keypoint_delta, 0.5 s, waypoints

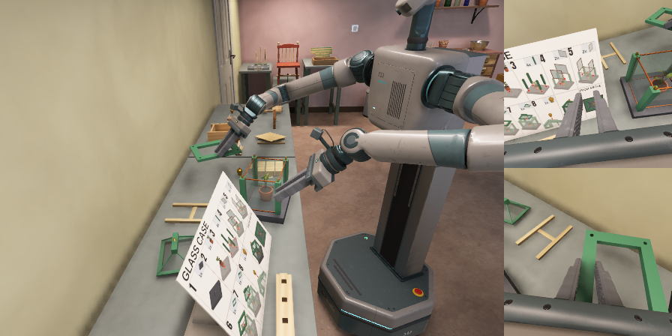R -164 566 1158, -65 71 -28, -39 0 92, 27. L 63 489 717, -73 66 19, 25 0 97, 22. Base. Camera 724, -2 49 87, 100 4 0

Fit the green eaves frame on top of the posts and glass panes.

R634421427565500454567500390 L500500500 B500500500
